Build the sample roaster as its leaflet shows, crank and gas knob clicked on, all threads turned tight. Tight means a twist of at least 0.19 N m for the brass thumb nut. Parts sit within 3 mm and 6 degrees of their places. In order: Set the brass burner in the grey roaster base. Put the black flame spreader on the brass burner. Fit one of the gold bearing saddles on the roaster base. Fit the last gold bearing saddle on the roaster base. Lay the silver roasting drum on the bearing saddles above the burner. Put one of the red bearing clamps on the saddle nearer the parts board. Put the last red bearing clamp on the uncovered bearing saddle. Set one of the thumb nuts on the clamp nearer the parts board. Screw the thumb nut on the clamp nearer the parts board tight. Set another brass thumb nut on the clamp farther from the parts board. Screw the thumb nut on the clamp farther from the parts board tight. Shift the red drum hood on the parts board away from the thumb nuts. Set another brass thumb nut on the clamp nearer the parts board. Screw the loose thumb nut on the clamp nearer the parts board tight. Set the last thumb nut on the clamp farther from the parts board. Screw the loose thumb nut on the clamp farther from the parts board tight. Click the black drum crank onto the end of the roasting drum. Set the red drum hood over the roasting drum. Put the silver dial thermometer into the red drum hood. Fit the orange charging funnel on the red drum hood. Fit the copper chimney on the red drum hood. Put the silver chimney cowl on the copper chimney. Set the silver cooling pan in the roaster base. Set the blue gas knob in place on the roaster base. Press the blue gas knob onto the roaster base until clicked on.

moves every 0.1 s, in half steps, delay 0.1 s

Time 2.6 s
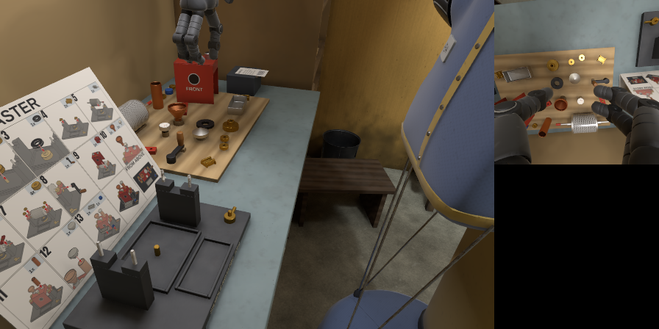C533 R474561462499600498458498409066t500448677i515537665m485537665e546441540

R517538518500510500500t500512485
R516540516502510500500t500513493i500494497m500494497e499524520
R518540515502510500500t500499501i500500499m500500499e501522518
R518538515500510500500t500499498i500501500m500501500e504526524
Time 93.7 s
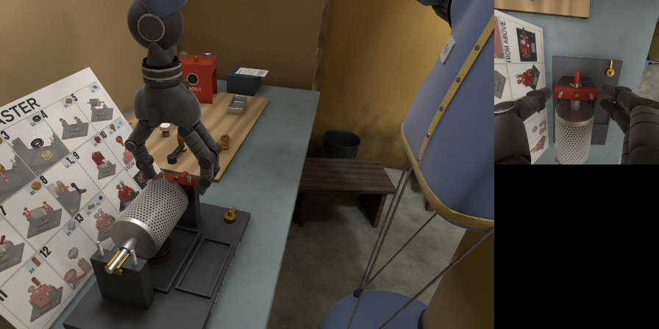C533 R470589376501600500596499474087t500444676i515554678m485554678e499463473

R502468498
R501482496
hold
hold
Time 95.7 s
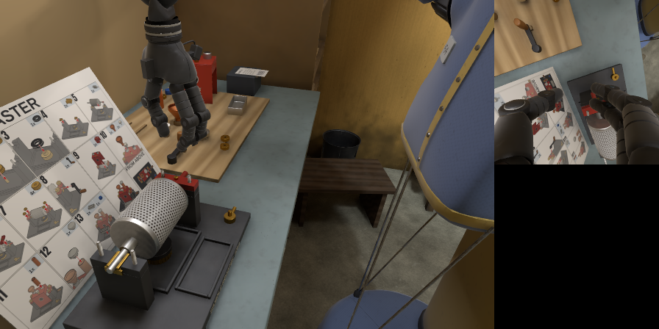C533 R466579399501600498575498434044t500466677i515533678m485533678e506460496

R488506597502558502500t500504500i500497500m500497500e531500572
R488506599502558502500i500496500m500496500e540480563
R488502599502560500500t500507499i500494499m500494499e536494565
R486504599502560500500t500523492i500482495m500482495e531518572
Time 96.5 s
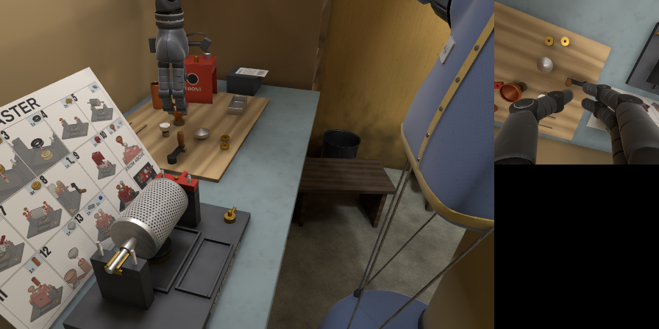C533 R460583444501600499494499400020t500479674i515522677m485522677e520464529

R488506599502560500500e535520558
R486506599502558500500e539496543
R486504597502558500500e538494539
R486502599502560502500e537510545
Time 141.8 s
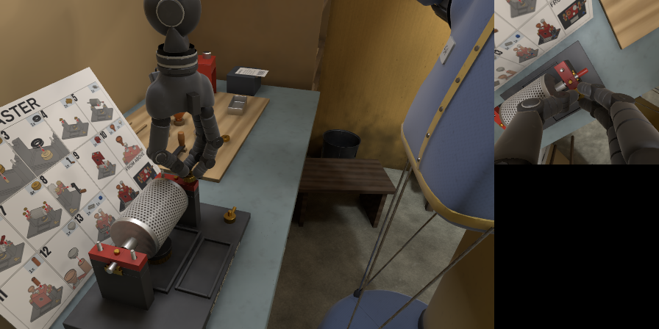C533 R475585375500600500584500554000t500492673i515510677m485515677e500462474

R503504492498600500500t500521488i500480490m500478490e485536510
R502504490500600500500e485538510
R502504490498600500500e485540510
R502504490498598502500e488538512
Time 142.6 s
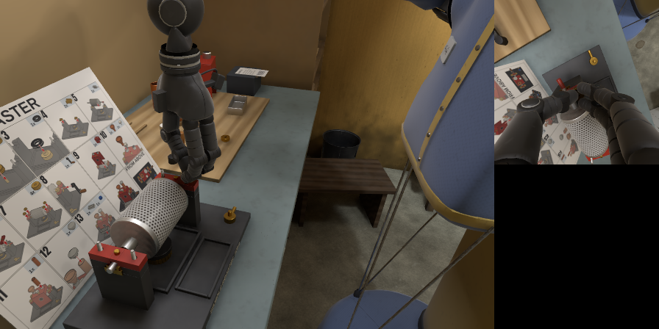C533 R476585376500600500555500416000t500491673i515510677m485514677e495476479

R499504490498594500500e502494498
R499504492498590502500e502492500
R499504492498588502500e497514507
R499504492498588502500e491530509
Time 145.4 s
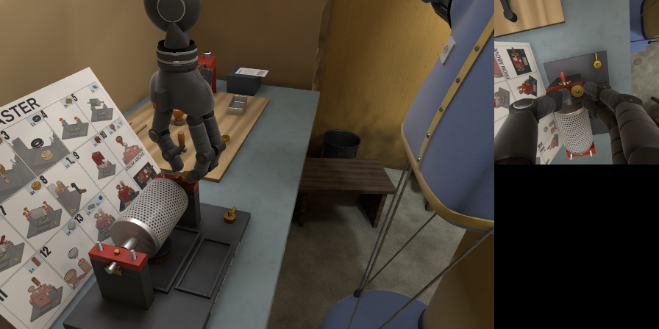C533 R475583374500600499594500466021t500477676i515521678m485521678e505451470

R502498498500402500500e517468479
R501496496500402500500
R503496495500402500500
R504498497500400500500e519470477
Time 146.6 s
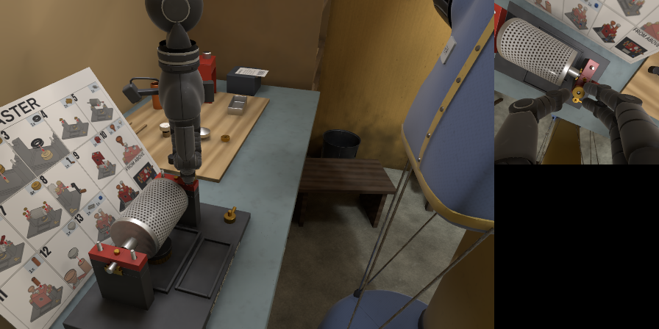C533 R476583374500600500473500596021t500477676i515521678m485521678e518431455

R504498499500398500500
R502500500500398500500
R502506500500398498500e520482461
R502508500500424498500
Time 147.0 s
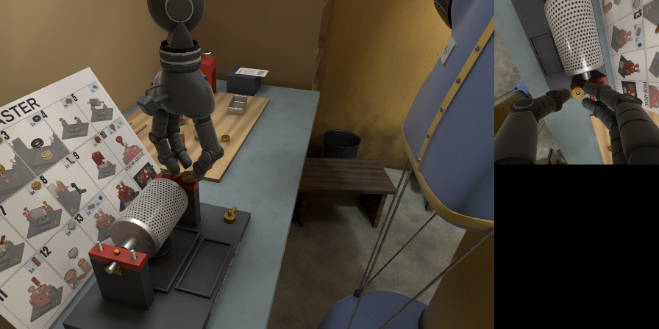C533 R477584374499600500414500551021t500477676i515521678m485521678e524425447

R502508500500466500500
R502506500
hold
hold
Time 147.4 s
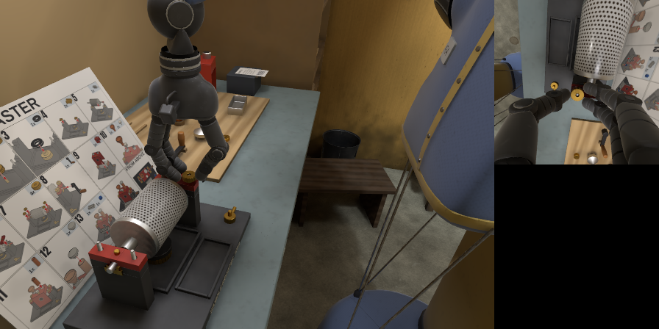C533 R477586374500600500402500518021t500477676i515521678m485521678e526423443

R502498498m500499500
Rt500505500i500496500m500495500
hold
Rt500505500i500496500m500495500
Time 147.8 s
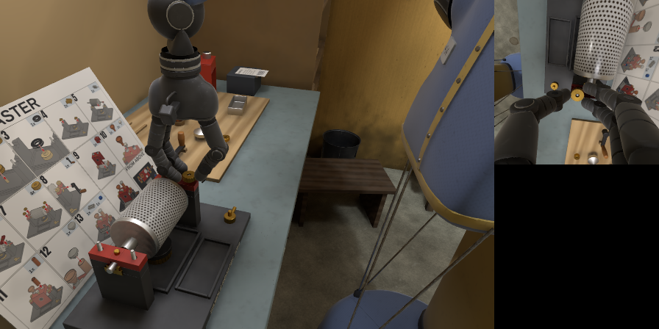C533 R477586374500600500402500519017t500480677i515519678m485518678e526424443

Rt500499500i500496500m500499500
Ri500496500
Ri500496500
Ri500495500
Ri500495500
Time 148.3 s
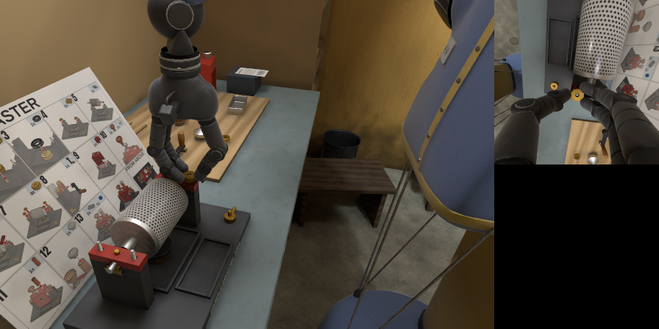C533 R476586374500600499402500519014t500479677i515514678m485518679e526424443

Rt500508497i500496498m500493497
Rt500520492i500487494m500484494
Rt500524489i500484492m500481492
hold
R502500498500526500500t500517492i500487494
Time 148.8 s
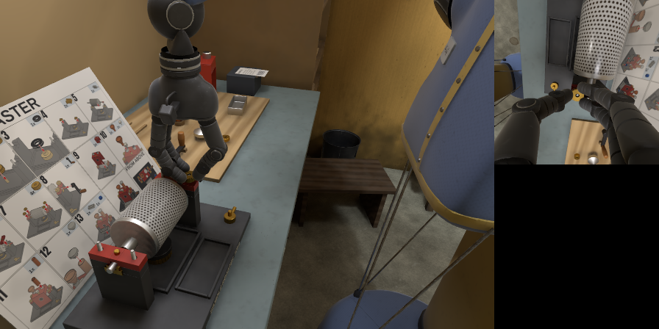C533 R477585374500600499402500519005t500484675i515509677m485515677e526423443

R502502498500568500500t500512494
R502502498500594500500t500513494i500487494
R503502495500602500500m500484493e467532535
R503502495500604500500t500514493i500486493
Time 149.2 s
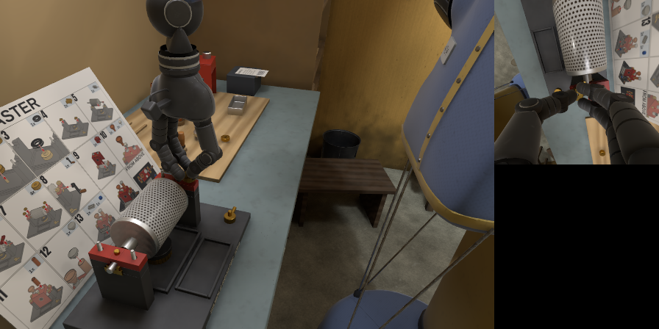C533 R476585374500600499424500565000t500490673i515508676m485513677e521428450

R503502495500604500500t500515493m500483493
R503504495500604500500e468538531
R503504493500604500500t500516492i500484492m500482492
R503504493500604500500
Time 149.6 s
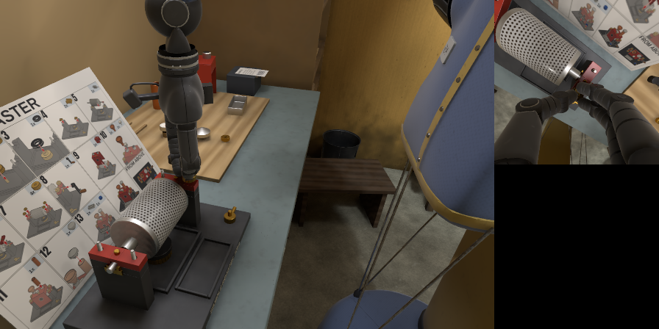C533 R476585374500600499481500598000t500490673i515509677m485513677e517433456

R503504493500604500500t500517491m500480491e470542529
R503504493500604500500t500517490i500482491
R503504493500604500500
R503504492498604500500t500519489i500481490m500479490e474544526
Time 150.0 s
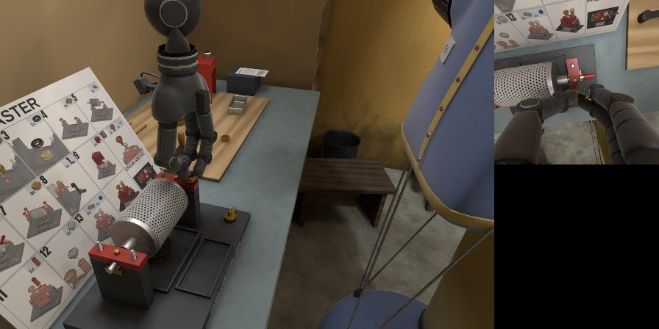C533 R475585375500600500563500578000t500490673i515509677m485513677e510442464

R503504492498604500500e475542524
R503504492500602500500t500520488i500480489m500477489e475544522
R501504492500600500500e475544522
R501504492498598502500e477542524
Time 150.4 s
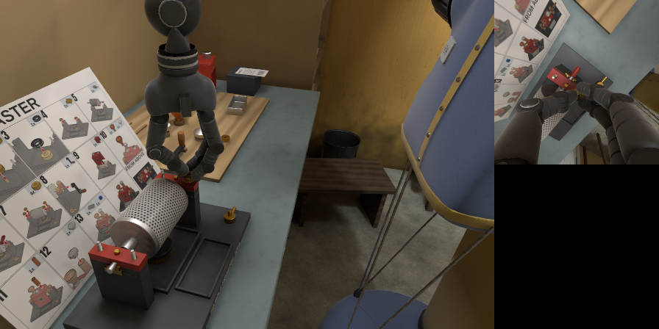C533 R476585375500600500598500522000t500490673i515509677m485513677e507448467

R501504492498600502500e479542523
R501504492498600500500e481544519
R499504492498600500500e481544519
R499504492500600502500e480542517
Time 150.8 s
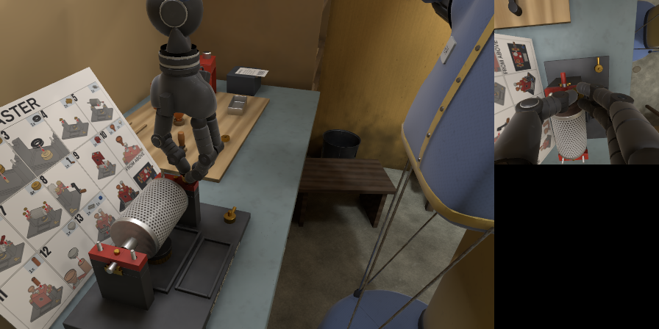C533 R476585375500600500587500451000t500490673i515509676m485513677e503455472

R499504492500600502500e480542515
R499504492498600500500e482542515
R499504494498600500500e484538516
R499504494498598502500
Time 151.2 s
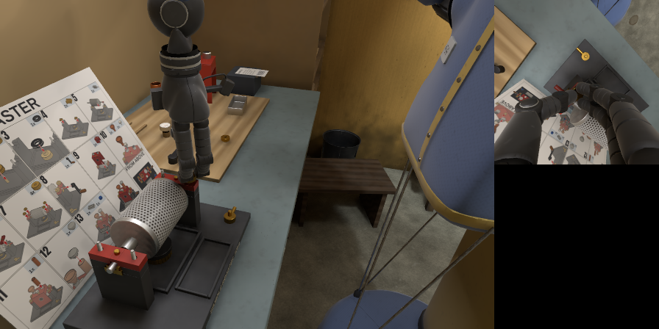C533 R476585375500600500531500405000t500489673i515508676m485512677e500462475

R499504494500600502500
R499504494500600500500e487536510
R499504496498600500500
R501504496498600502500
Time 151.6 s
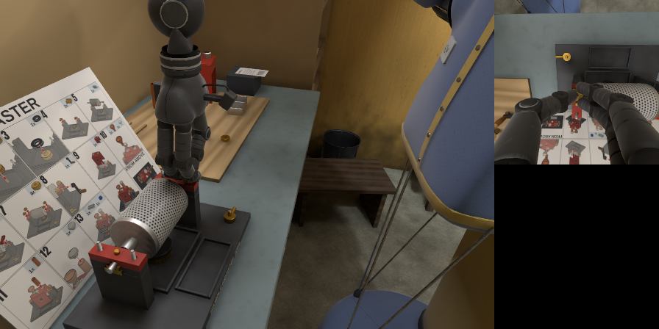C533 R476585375500600500459500409000t500489673i515508676m485512677e497469476

R501504496498584502500e489532510
R502504498498546500500
hold
R502504498500502500500
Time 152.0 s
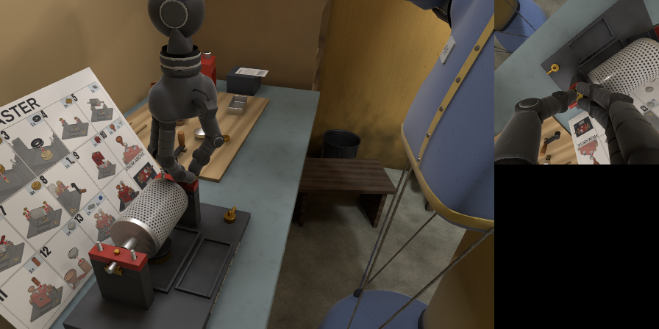C533 R476585375500600500417499445000t500489673i515508676m485512677e496473478

hold
R504502497t500520489i500483491m500480490
R504496497t500510495i500492495m500489494e504488499
R502490498500488500500t500496501i500506500m500502499e515458494
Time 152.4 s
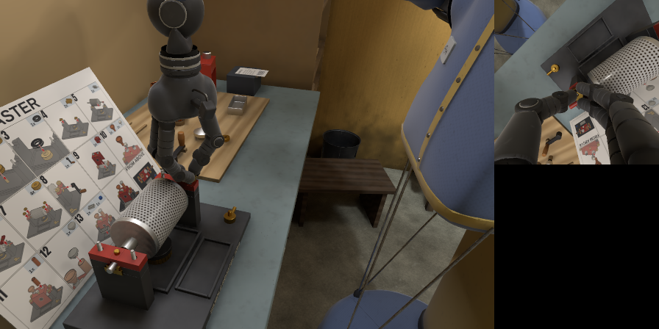C533 R476585375500600500416500445000t500489673i515508676m485512677e496472478

R502488498500460500500t500489504i500512502m500508501e519450489
R502488500500438500500t500487504i500514503m500510502e515462494
R500492500500426500500t500491503i500509502m500507502e510476497
R498496500500414500500t500497501e509478495
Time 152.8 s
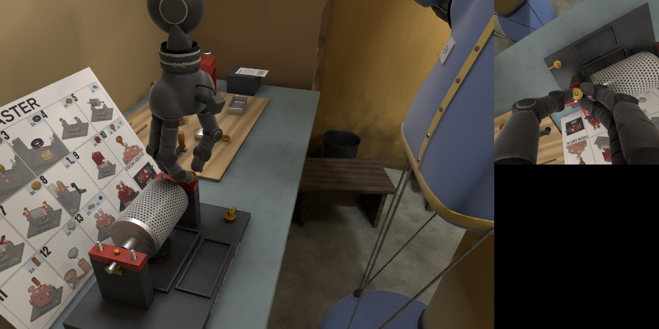C533 R477583374500600500434500425015t500480676i515518678m485518677e499464476

R498498500500406500500i500501500
R500498498500404500500e511474492
R500498498500402500500i500499500
R501498496500406500500
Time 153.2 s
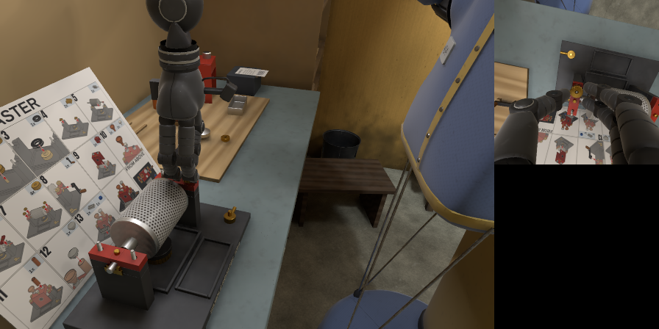C533 R476583375500600500495500400021t500477677i515521678m485521678e502459474

R500498498500412500500e503492493
R500498498500414500500
R500500498500412500500e510480486
R501498496500406500500
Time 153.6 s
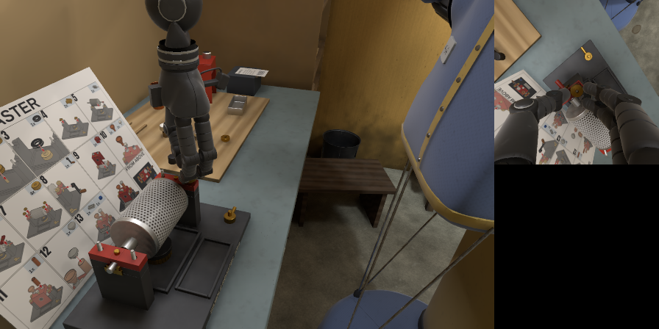C533 R476583375500600499566500425021t500477677i515520678m485521678e504453472

R501496496500402500500
R501498496500402500500e515470478
R499498496500402500500
R501498496500400500500e519468475
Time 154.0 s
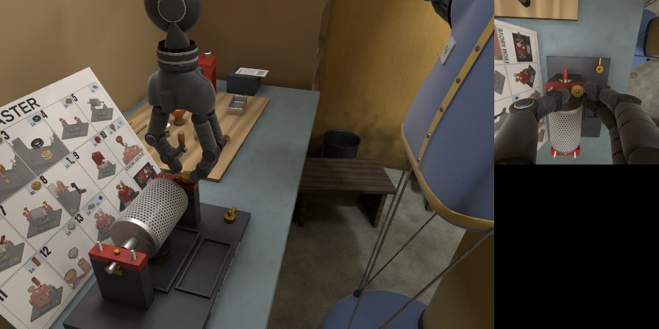C533 R476583374500600499598500479021t500477677i515520678m485521678e507448469

R502498498500398500500
R502496498500398500500
R502498498500398500500e520468473
R503498495500398500500
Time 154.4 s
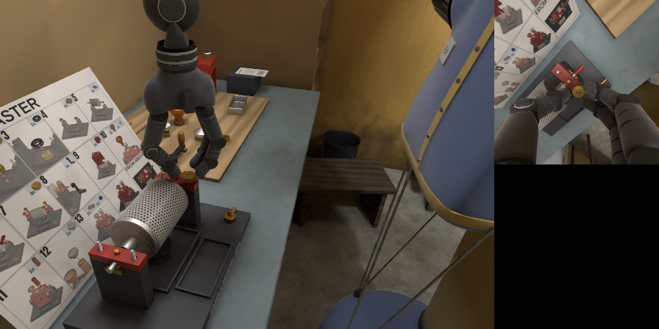C533 R475583374500600499580500560021t500477677i515520678m485521678e513438461

R505498495500398500500
R504498497500398500500e522470470
R504498499500398500500
R502496500500398500500
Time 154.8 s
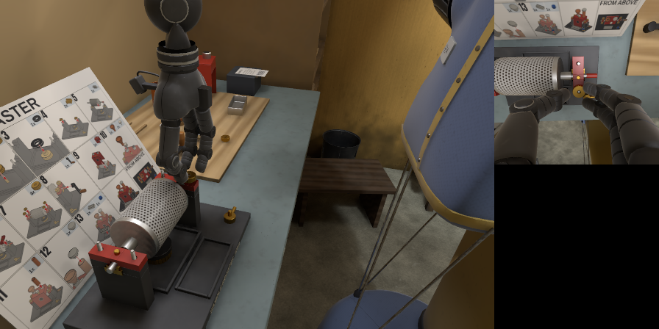C533 R476583374500600500515500599021t500477677i515520678m485521678e518431455

R502498500500398500500e526474468
R502498498500398500500
R504496499500398500500e527474464
R504498499500398500500
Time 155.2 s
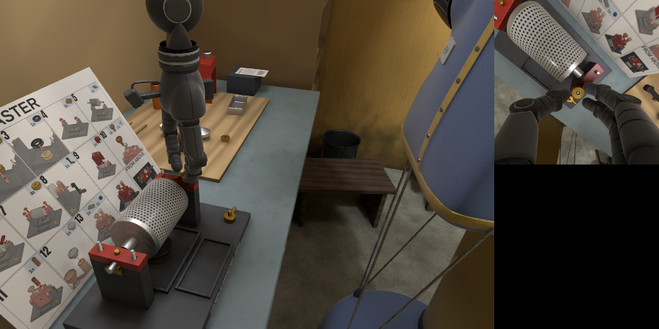C533 R476583374499600500450500587021t500477677i515520678m485521678e523426449

R502504500500398500500
R502510502500402498500e517488461
R502510502500436498500e505498477
R502508498e488510504
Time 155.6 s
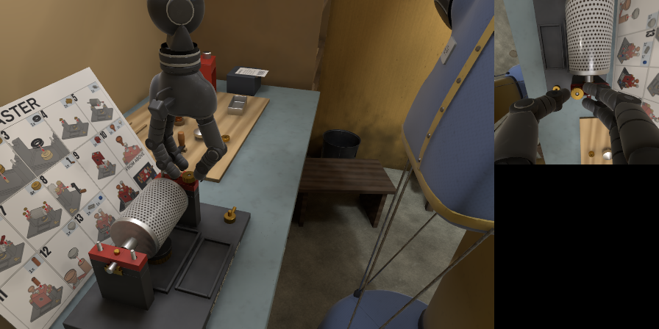C533 R477585374500600500403500523021t500477677i515520678m485521678e528421440

R502504498e485514510
Re491508505
hold
hold
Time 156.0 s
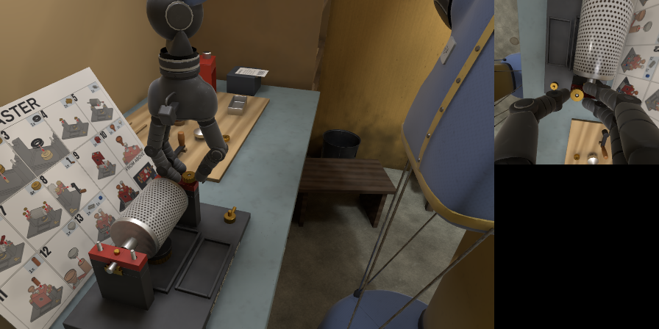C533 R476586374500600499402500519021t500477677i515520678m485521678e527422441

Rt500504500i500496500m500496500
Rt500506500i500495500m500495500
Rt500506500i500495500m500494500
Rt500501500i500494500m500498500
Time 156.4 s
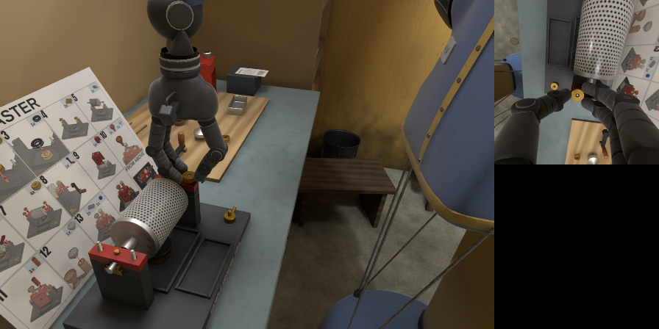C533 R477586374500600499402500519015t500480677i515518678m485518678e527423441

Rt500500499i500494500m500500499
Ri500494500
Rt500514495i500493497m500490497
Rt500524490i500486493m500482494
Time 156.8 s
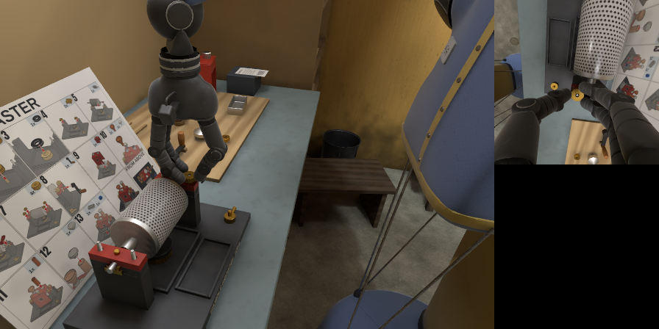C533 R476586374500600499402500519013t500480677i515512679m485518678e527423441

R502498500500504502500t500526488i500484492m500481493
R502498498500538502500t500527487i500483491m500480491
R502504498500578500500t500516492i500486493m500484493
R502504498500598500500t500517491m500483492
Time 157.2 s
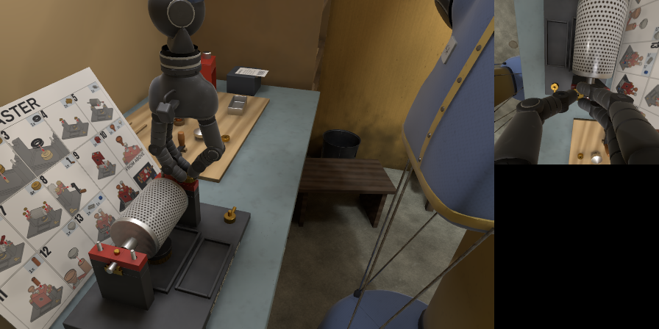C533 R476585374499600499407500538000t500491673i515509677m485513677e525424445

R502504498500604500500i500485492m500482492e467534535
R503504495500604500500t500518491i500484492
R503504495500604500500t500519490m500481491
R503504495500604500500
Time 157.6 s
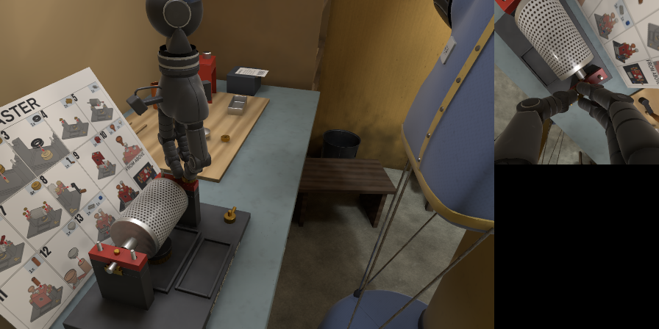C533 R476585374500600500451500587000t500491673i515509677m485514677e520429451

R503504495500604500500t500520489i500482491m500480490e468538531
R503504493500604500500
R503504493500604500500t500521488i500481490m500479490
R503504493498602500500e472542528
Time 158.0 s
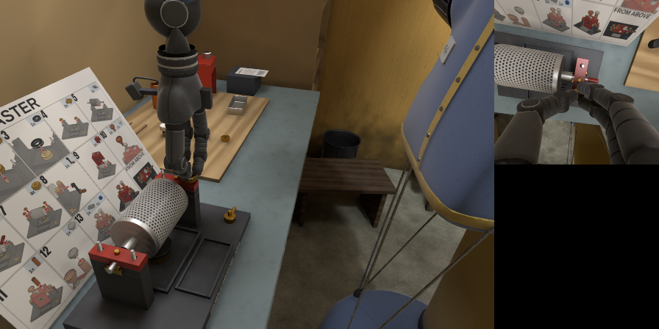C533 R475585374500600500535500594000t500491673i515509677m485514677e513438460

R503504493498604500500t500522487m500477489
R503504493500604500500t500523487i500480489
R503504492500602500500e473544522
R503506492498600500500e477540522
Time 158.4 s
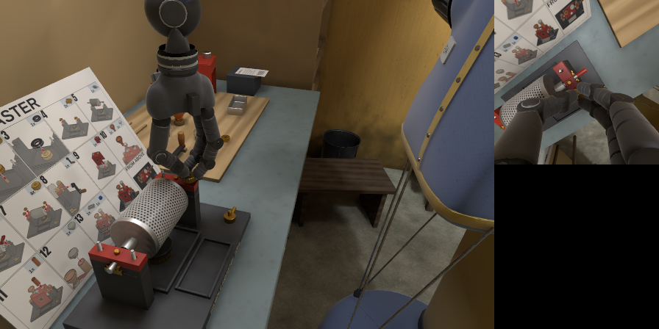C533 R475585375500600500590500543000t500491673i515509677m485514677e508445465

R503506492498600502500
R501506492498600502500
R501506492498600500500
R501506492498598500500e479542519
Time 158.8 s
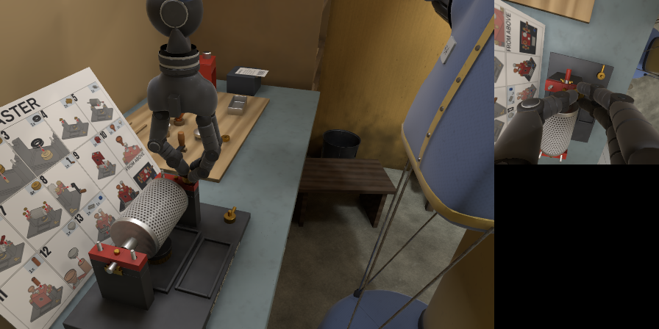C533 R476585375499600500596501471000t500491673i515509677m485514677e504453471

R501506492500598500500e482538515
R501506492500600500500e482540515
R499506492498600502500e482540517
R499506492498600502500e482542517
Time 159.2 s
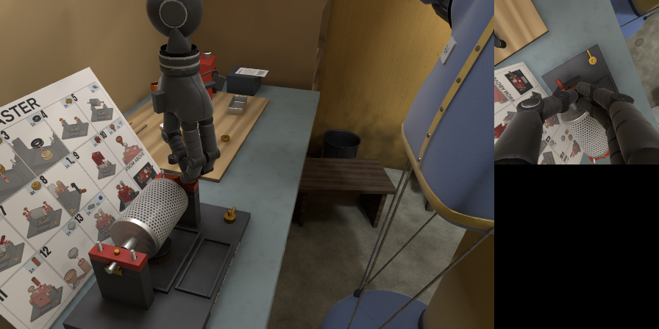C533 R476585375500600500559500419000t500491673i515509677m485513677e502458473

R499506492498600500500e482544515
R499506492498600500500e484540514
R499506494500600502500
R499506494500600502500
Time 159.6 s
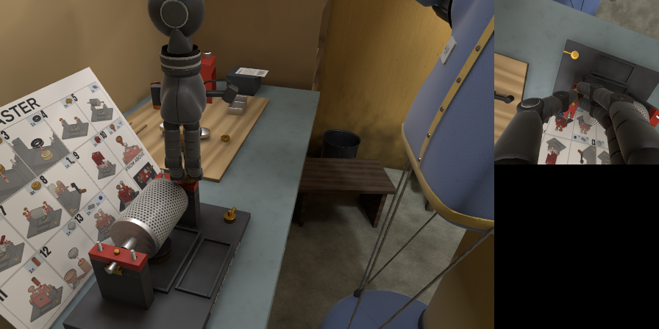C533 R477585375500600500480500402000t500491674i515509677m485513677e498466476

R499506494498598500500e486540514
R501506494498598500500
R501506496498574502500
R501506496498536502500
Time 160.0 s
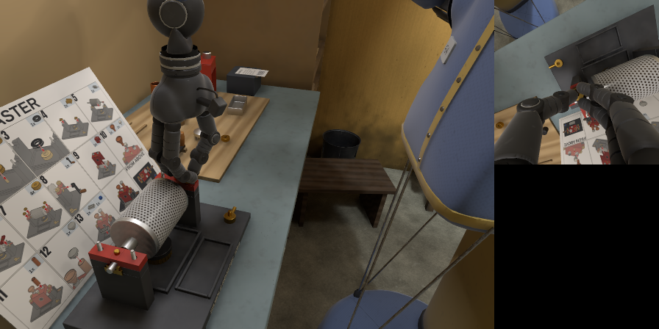C533 R477585375500600500426500433000t500491674i515509677m485513677e496471477

hold
hold
R501498496t500523487e504490499
R501492496500494500500t500514492i500488494m500485493e511468494
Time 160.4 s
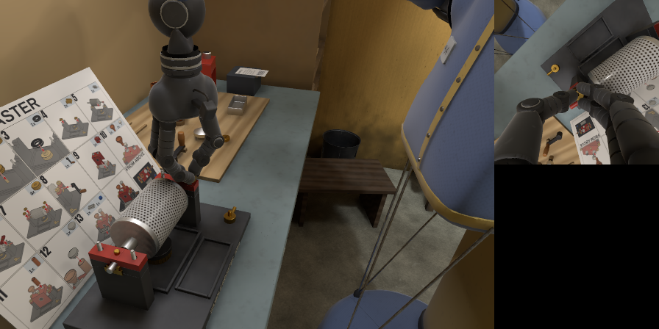C533 R477585375500600500416500446000t500491673i515509677m485513677e496473478

R500490498500466500500t500498500i500502499m500498498e519450489
R500486498498436500500t500488503i500511502m500507501e519452493
R500486500498420500500t500487503i500513502m500509501
R500492500500410500500
